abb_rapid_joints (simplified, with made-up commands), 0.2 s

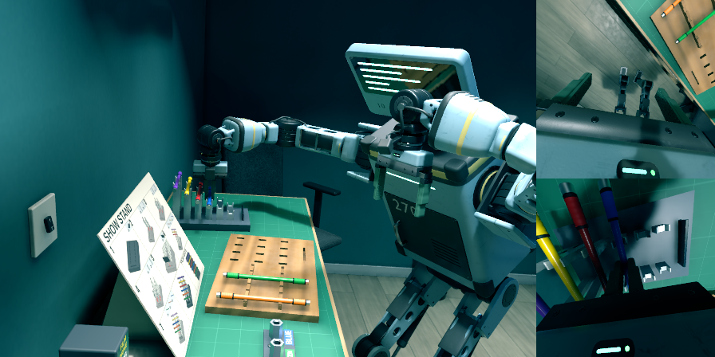R joints 130 73 -99 82 -92 93 -55, 499 -561 92, -5 -8 -100, -90 44 0, 9. L joints 152 42 -88 115 121 -101 76, 398 169 289, 0 0 -100, 0 -100 0, 110. Torso joints 353. Base. Camera 1175 856 601, -52 -81 -27, -85 52 6
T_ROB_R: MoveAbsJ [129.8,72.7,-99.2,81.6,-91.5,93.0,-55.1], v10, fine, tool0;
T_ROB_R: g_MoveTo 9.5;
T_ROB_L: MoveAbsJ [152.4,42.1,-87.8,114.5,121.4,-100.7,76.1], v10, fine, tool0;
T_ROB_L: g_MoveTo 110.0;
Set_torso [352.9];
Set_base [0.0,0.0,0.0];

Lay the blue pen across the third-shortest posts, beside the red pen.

T_ROB_R: MoveAbsJ [129.6,72.8,-99.2,81.7,-91.6,92.8,-55.0], v20, fine, tool0;
T_ROB_R: g_MoveTo 0.5;
Set_base [0.1,0.0,0.0];
